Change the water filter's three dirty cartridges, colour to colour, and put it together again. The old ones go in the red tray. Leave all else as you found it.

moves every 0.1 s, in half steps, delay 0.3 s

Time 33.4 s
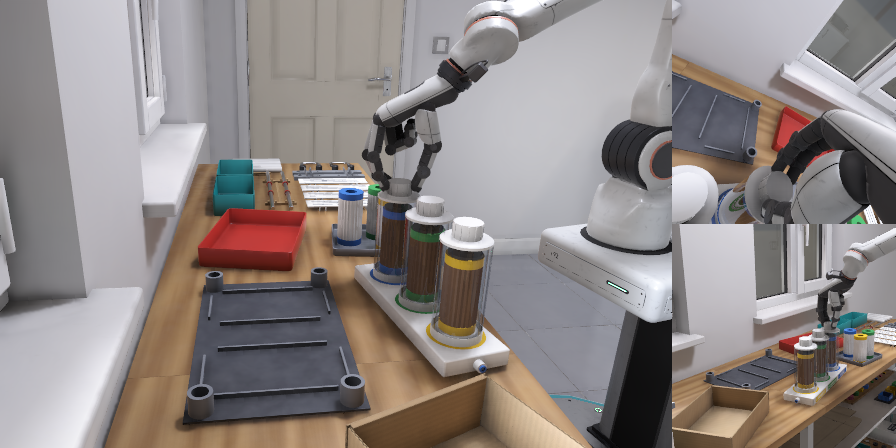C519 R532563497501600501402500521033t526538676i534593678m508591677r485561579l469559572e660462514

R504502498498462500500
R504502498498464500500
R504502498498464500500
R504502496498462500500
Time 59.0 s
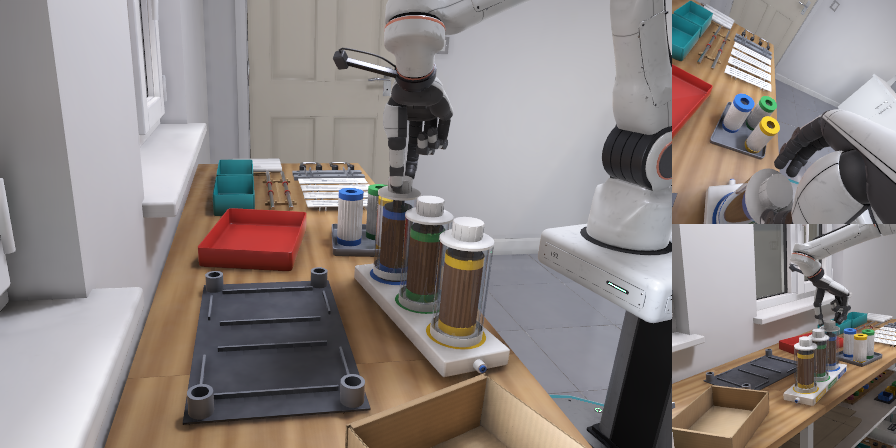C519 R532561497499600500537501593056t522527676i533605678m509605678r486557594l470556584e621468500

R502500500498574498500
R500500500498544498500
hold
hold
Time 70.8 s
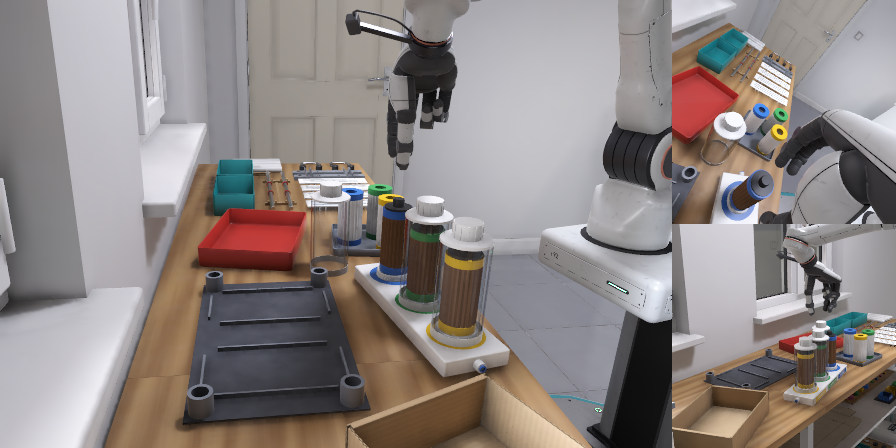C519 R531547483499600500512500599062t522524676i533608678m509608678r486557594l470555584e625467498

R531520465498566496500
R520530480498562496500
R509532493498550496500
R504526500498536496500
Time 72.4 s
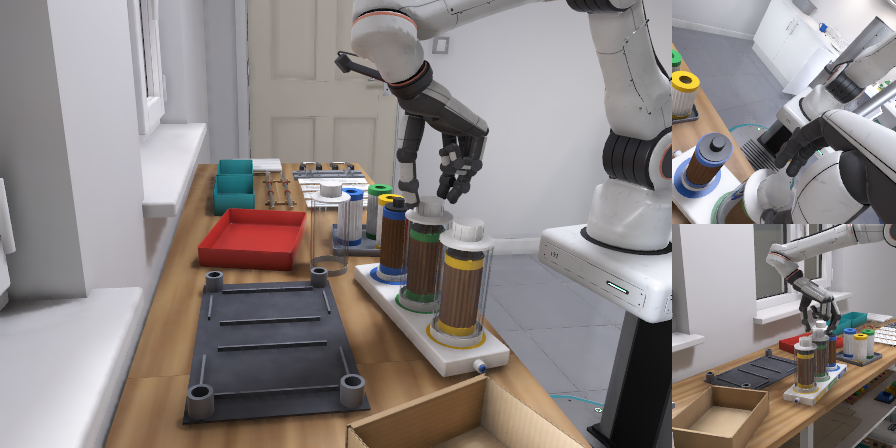C519 R541562470501600500583500556055t522529677i534605678m509605678r486557594l470556584e608476491

R500498502
hold
Rt500501500i500499500m500499500
R502500502t500507500i500494500m500493500
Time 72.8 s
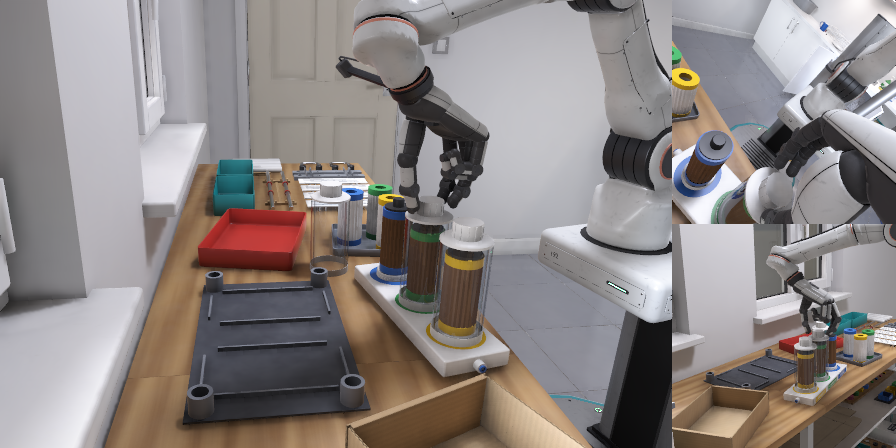C519 R542563470500600500583500556056t521528677i534605678m509605678r486557594l470555585e608476491

R500502502t500512500i500488500m500488500
R500502502500498500500t500511500i500488500m500488500
Rt500510500i500488500m500488500
R502498504498498500500t500502499i499499499m500499499
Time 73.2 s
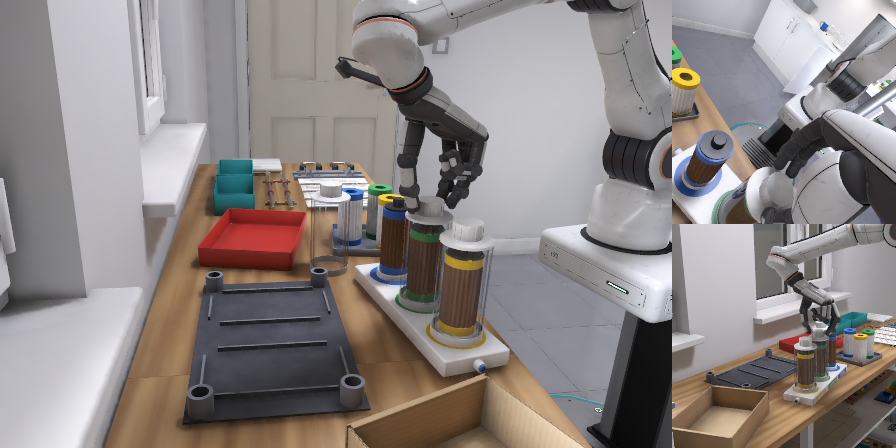C519 R541564470500600500583500556048t522532677i534601678m509601678r486557594l470555585e607476491

Rt502521494i498491497m499491496r500500497l500500497
R500500502500498502500t504539486i497483494m499484492r500500496l501500496
Rt505548481i497478492m499479490r500500496l501501496
R502500502500498500500i497477492r500500496l501501496
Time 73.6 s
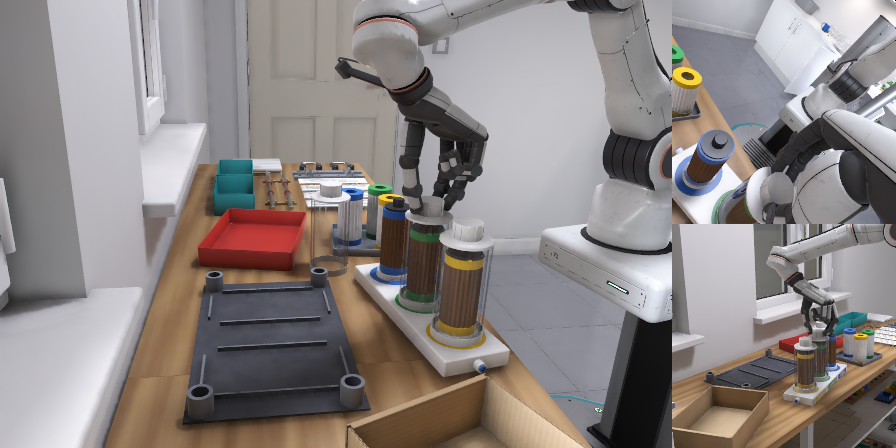C519 R541564470500600499582500557037t521536677i534594678m509594678r486557594l470555585e607476491

R502504502500496500500t505547481i497475492m499477490r500500496l501501496
R502506502r500500496
R502510502500498500500r500501496l500501497
R502512504500486498500t504547481r499501496l500501497
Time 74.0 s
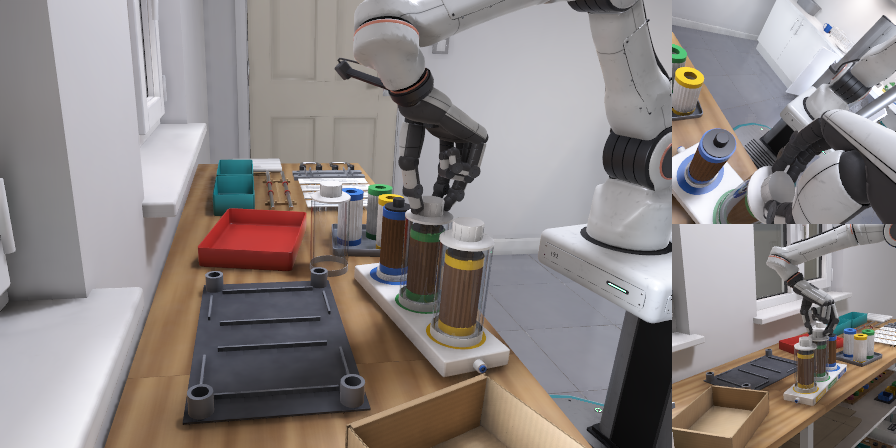C519 R541564470500600499582500558033t522539676i534593678m508593677r486557588l470556579e608476491

R502512504500472498500
R502512504500456500500r499501497l500501497
R502510504500444500500
R502510504502428500500t499546481m501479491r500502498l500501498
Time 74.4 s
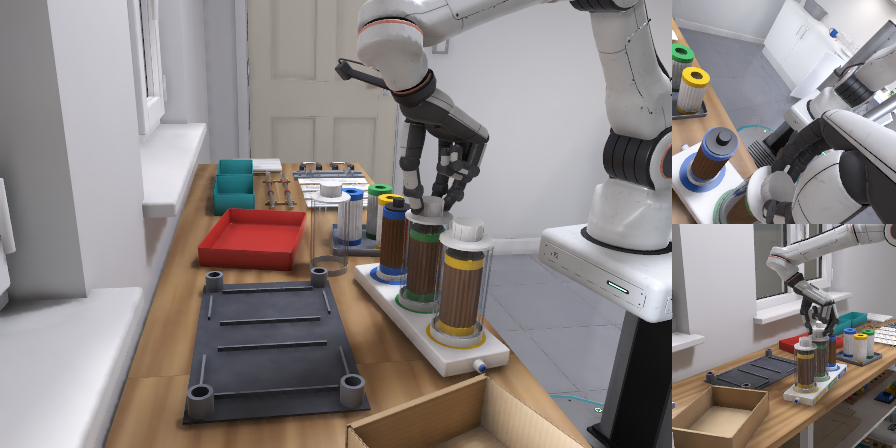C519 R541564470500600499577501564033t524539676i535594678m508593677r486558583l470558575e608476491

R501510506502414500500
R501510506502406500500
R501508506502404498500t500547481r499502499
R502508504502404500500
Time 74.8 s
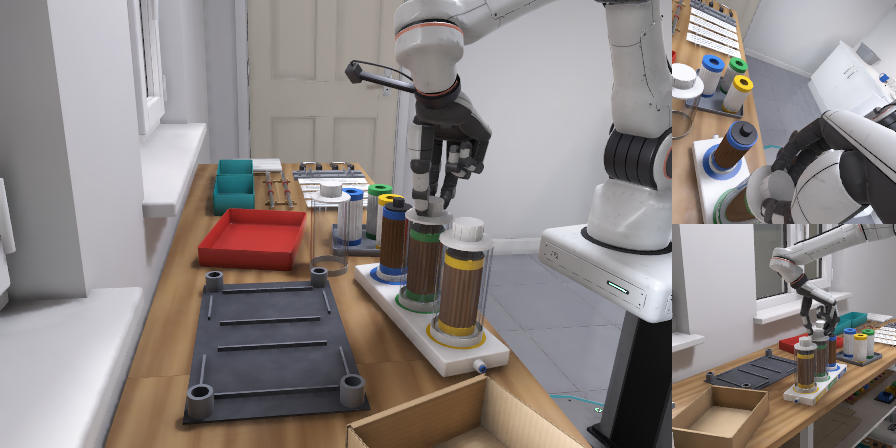C519 R541564470500600499542501591033t525539676i535593678m508592677r486559581l469559573e615472490

R502506504502406500500
R503506506500406500500
R503504506500404500500
R503504506500404502500
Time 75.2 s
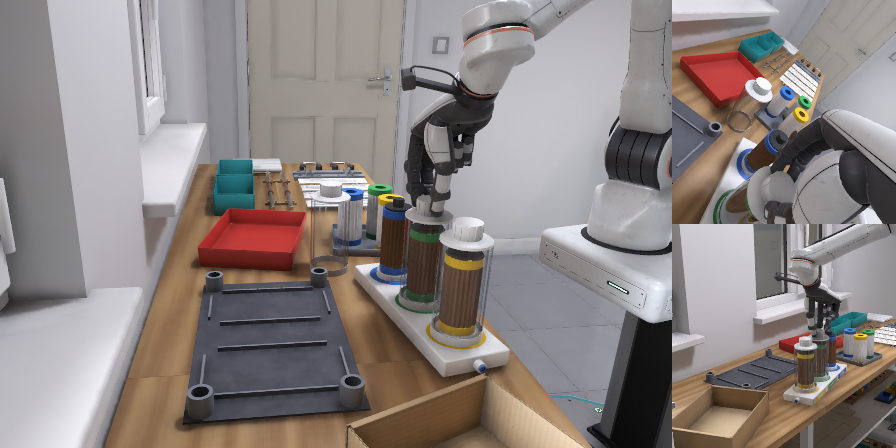C519 R541564470501600499473501596033t521538676i535592678m509593677r485561580l469559572e630465497

R503502506500408502500
R503502506500418502500
R501502506500428502500
R503502506500434500500
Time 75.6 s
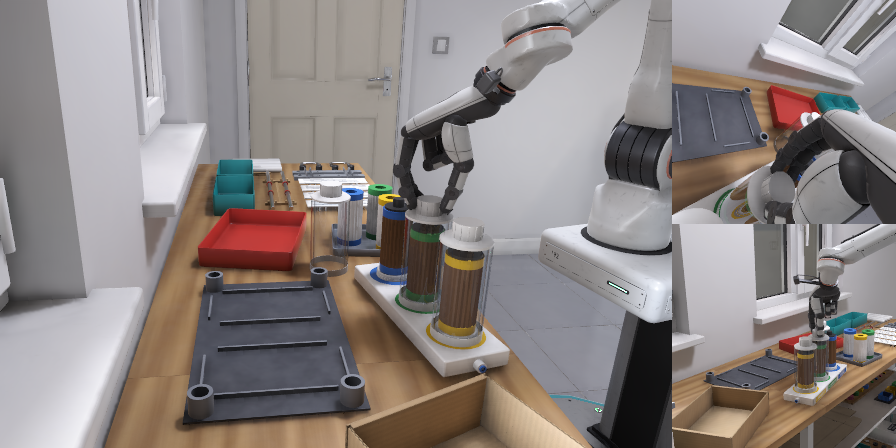C519 R541564469501600500417501555033t521538676i535592678m509593677r485561580l469559572e648462509

R503502506498446500500
R501502506498456500500
R501502506498462500500
R501502506500464500500
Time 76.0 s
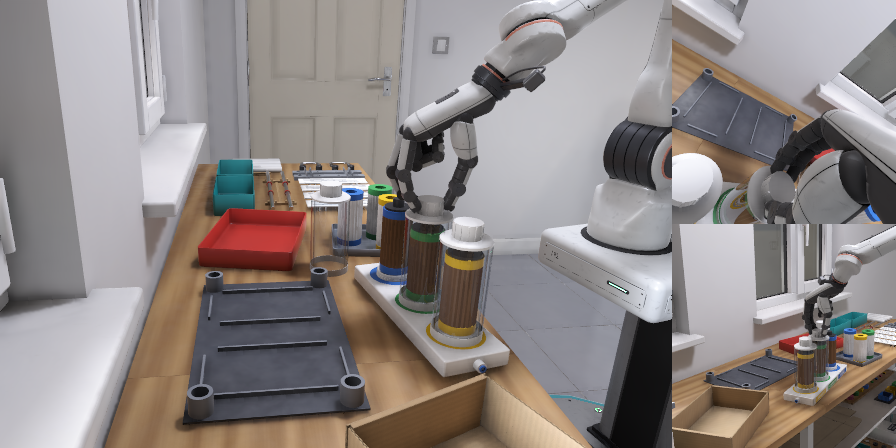C519 R541563469501600501400501505033t521538676i536592678m509593677r485561580l469559572e659462516

R501502506500464500500
R500502504498464500500
R500502504498462500500
R500502504500462500500
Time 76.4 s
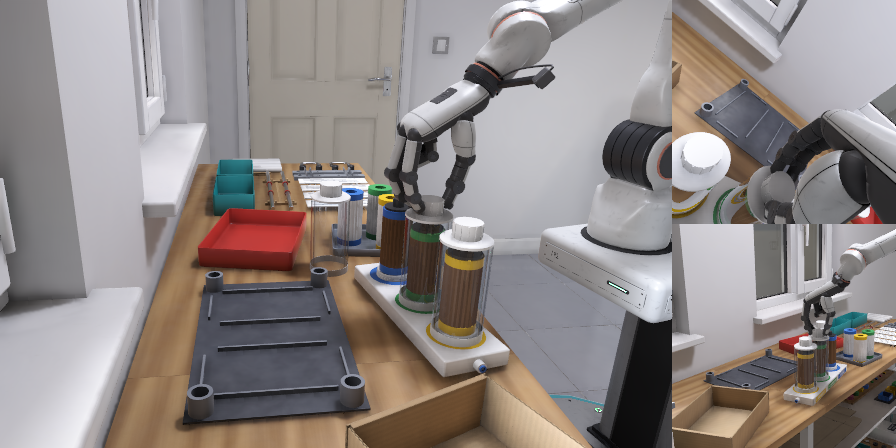C519 R541563470501600501403501477033t521538676i536592678m509593677r485561580l469559572e662462516

R500500504500464498500t504547481
R500500504498464498500
R500500504498460500500
R500500502498454500500
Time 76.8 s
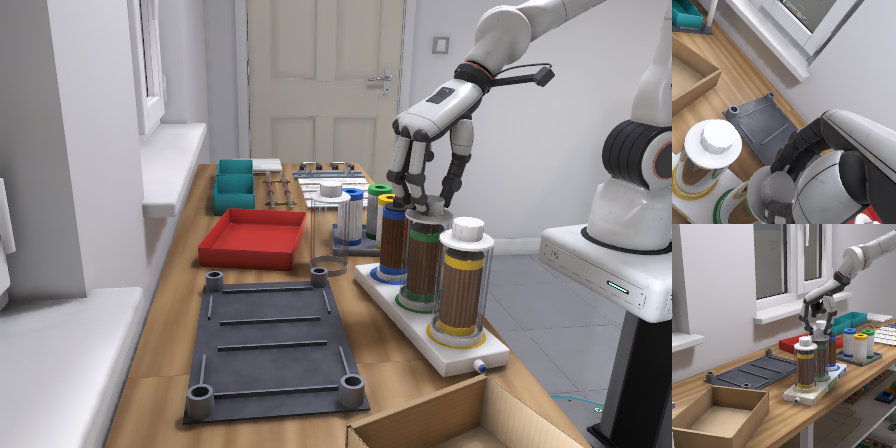C519 R541563470500600501413501451033t521539676i536592678m509593677r485561580l469559572e662462515

R500500502498448500500
R500500502498446498500
R500500502500438498500
R500498502500428498500
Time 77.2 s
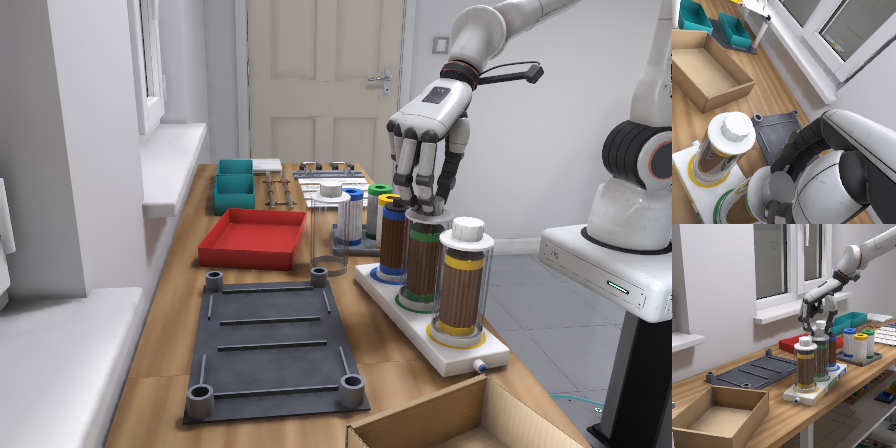C519 R541563470500600501433500426033t521538676i536592678m509593677r485561580l469559572e656462513

R500498502498420498500
R498498502498412498500
R500498502500408498500t505547481i494475491
R500498502500406498500
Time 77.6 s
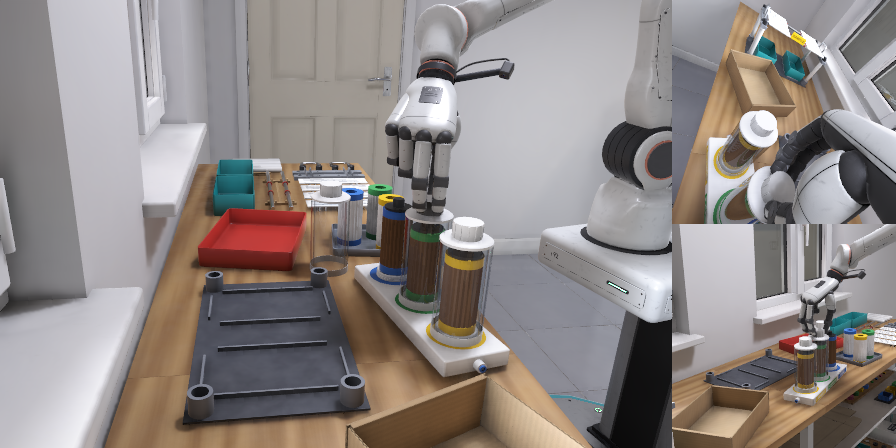C519 R541563470499600501476501403033t521539676i536592678m509593677r485561580l469559572e644462511

R498498500500414496500
R498498500500426496500
R500498500502450498500
R500498500502478498500
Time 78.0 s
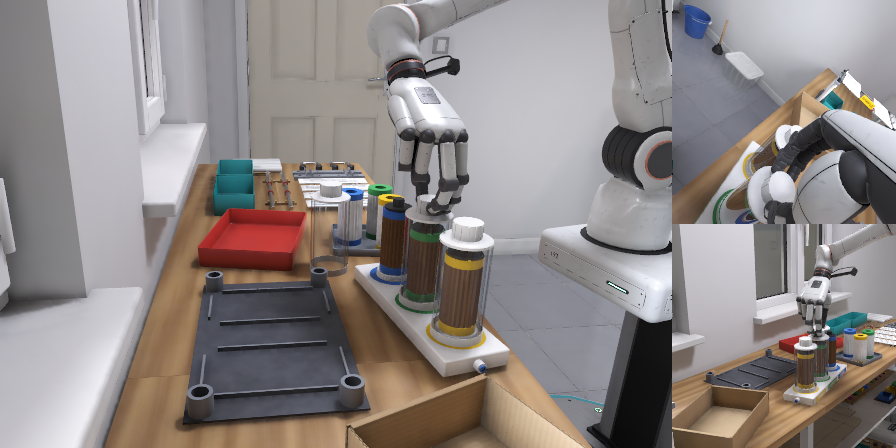C519 R541563470498600500542501409033t521538676i534593678m509593677r485561580l469559572e624466509

hold
hold
R500496500t504536488i497481494m500483494
Rt501513497i499493498m500494498
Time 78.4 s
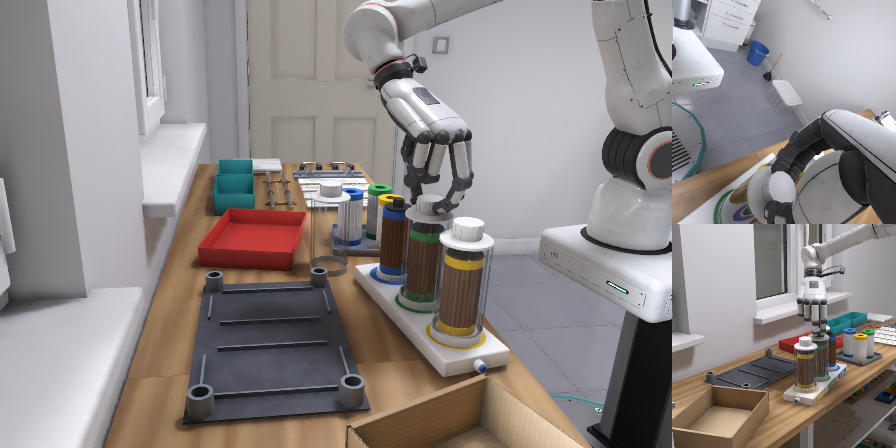C519 R541563470499600500567501426033t521538676i534593678m509593677r485561580l469559572e614470506

R500494502500502500500t500499500i500501500m500501500
R500496502t500499500i499501500
R500496502500502500500t500498500i499501500m500501500
R502496502500502500500t500498500i499501500m500501500
R502498502t500495500i500505500m500505500r500499502l500499502
R502498500498508500500t500491500i500511499m500512499r500498506
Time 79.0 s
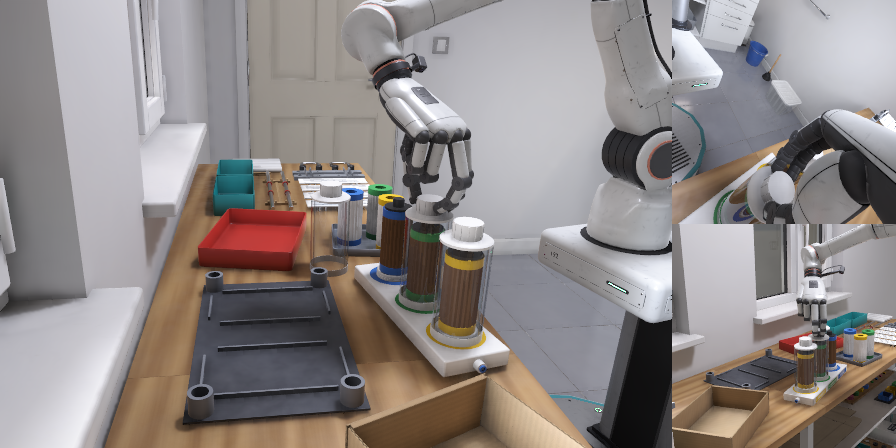C519 R541563470500600501567501425038t522536676i535595678m508596678r485561580l469559572e613470506

R502500500500530500500t500493500i500509500m500510500r500499505l501497507
R502498502500556500500i499504500m500504500r500498509l501499504
R502498502500580502500m500499500l502497505
R502498502500596502500r500499506l501498504
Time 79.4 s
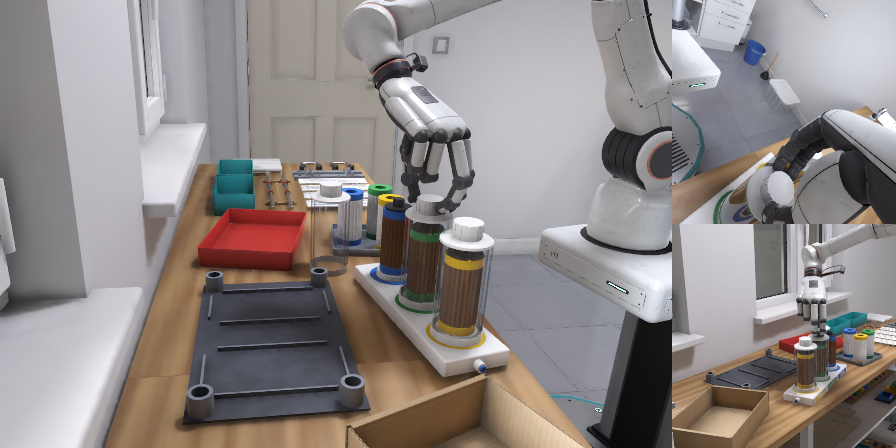C519 R541563470500600500564500423049t522531676i534601678m509602678r485559582l468558574e614470507

R504498502498598502500l501498504
R504498502498594504500t500501500r500500502
R504496502500584504500l500501502
R502496500500574504500
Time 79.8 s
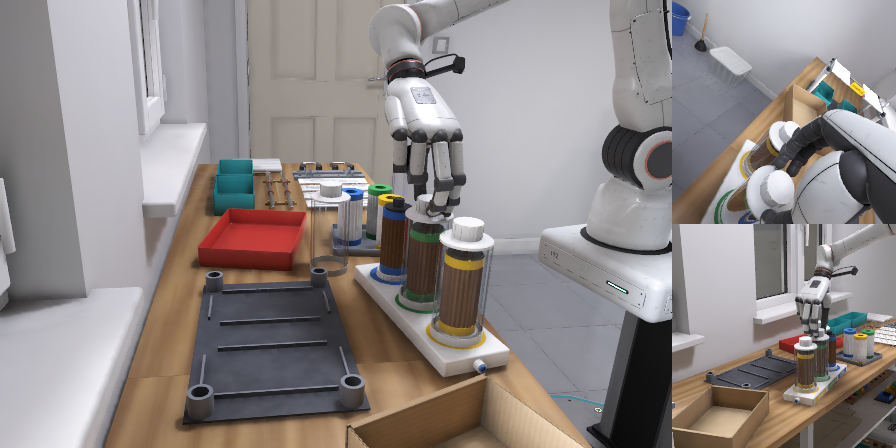C519 R541563470501600502514501401057t521527676i533605678m509606678r486557592l470555581e627465510

R502498500500566504500l500501502
R502498500500558504500
R502498500500548504500
R502498502502542504500
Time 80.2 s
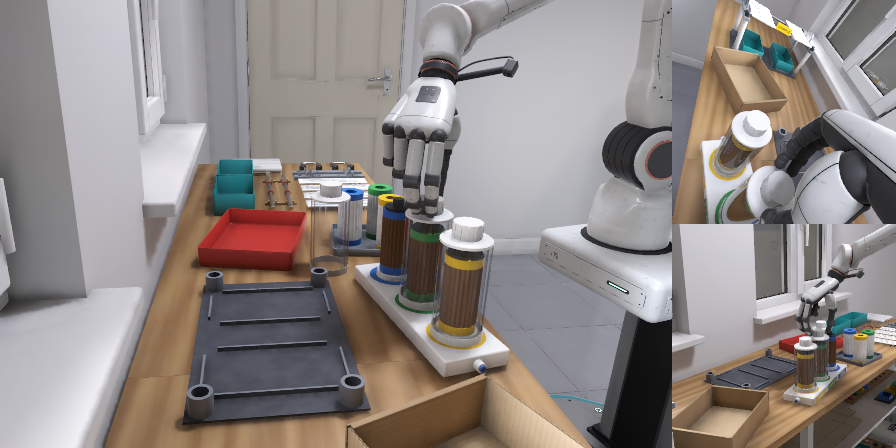C519 R541563470502600501452501412057t522528676i533605678m509606678r486557593l469555584e647462512

R502500502502538502500
R502500500502538502500
R500498500502538502500
R500498500500538502500
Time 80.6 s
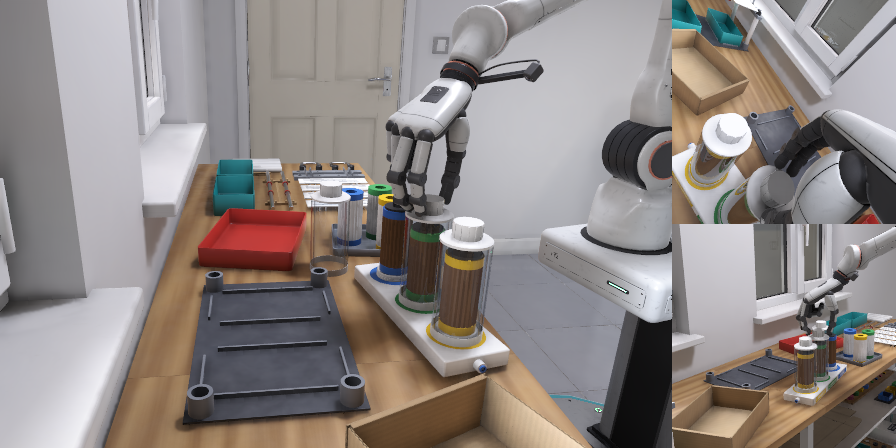C519 R541563470501600500422501437056t522528676i533605678m509606678r486557594l469555585e658462513

R500498500500536502500
R502500502502536500500
R502500502502536500500
R500498500502536500500
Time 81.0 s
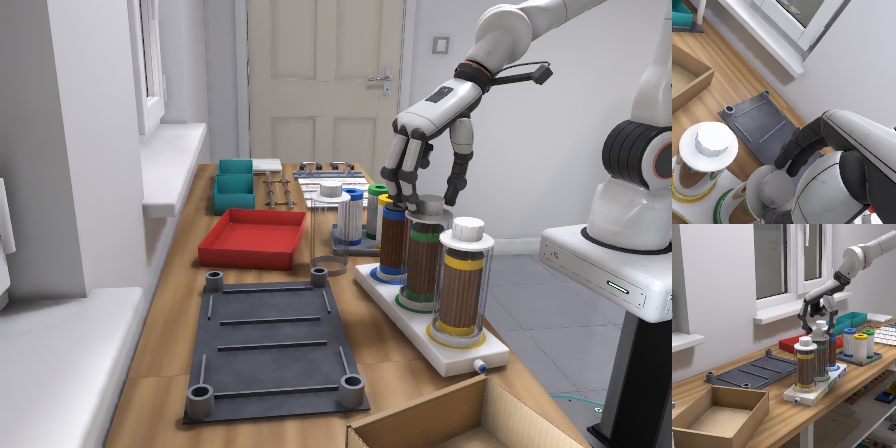C519 R541563470501600500407501462056t522528676i533605678m509606678r486557594l469555585e662462515

R500498500502540500500
R500498502502546502500
R500500502502550502500
R498498500502552500500
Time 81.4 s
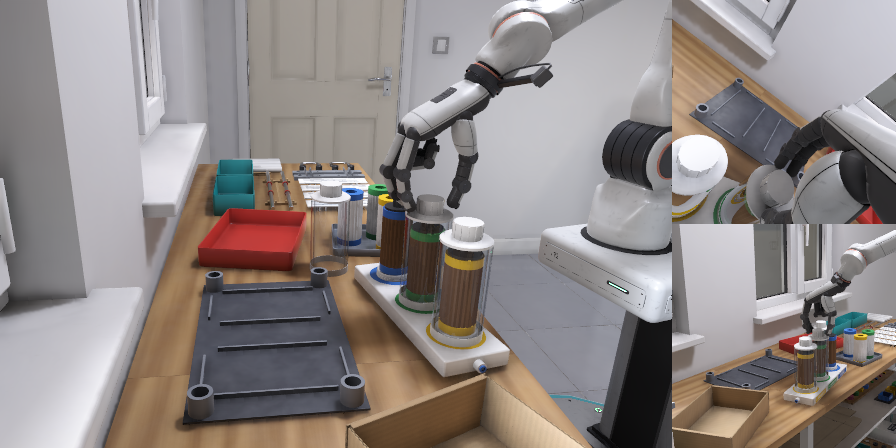C519 R541563470501600499401501488056t522528676i533605678m509606678r486557594l469555585e663462517

R498498500502562500500
R500500500502582500500
R502500500502596498500
R500500500502600498500
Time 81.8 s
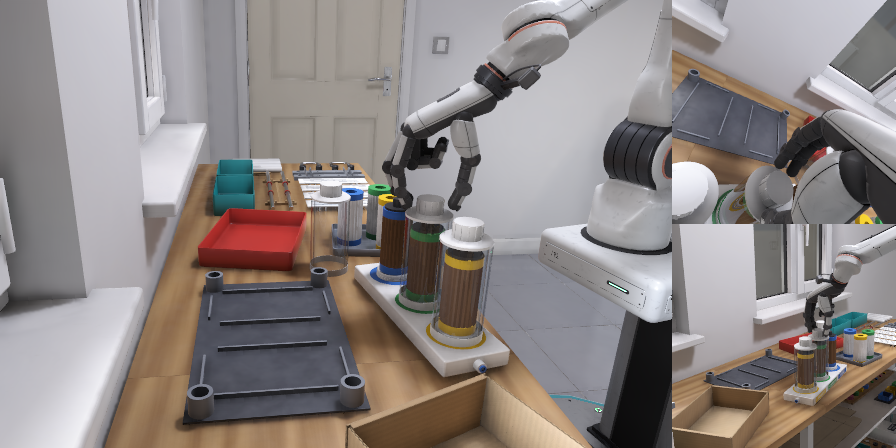C519 R541563470500600499403500525056t522528676i533605678m509606678r486557594l469555585e658462516

R502502500502604498500
R502502500502604496500
R502502500502604496500
R502502500502604496500
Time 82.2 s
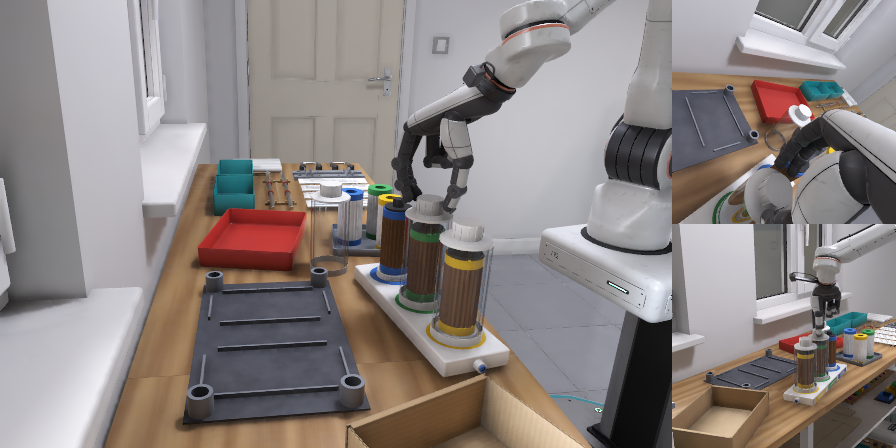C519 R541562470499600498440501580056t522528676i533605678m509606678r486557594l469555585e644462506

R502502500500604496500
R502502500498604496500
R502502500498600496500
R502502500498584496500
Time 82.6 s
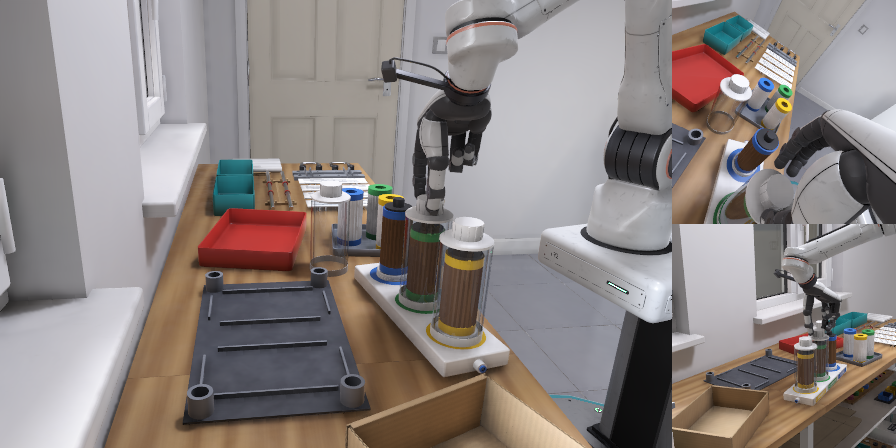C519 R541562470498600500514500599056t522528676i533605678m509606678r486557594l469555585e624468493

R502500500498558498500
R504498500498528498500
hold
R502500502
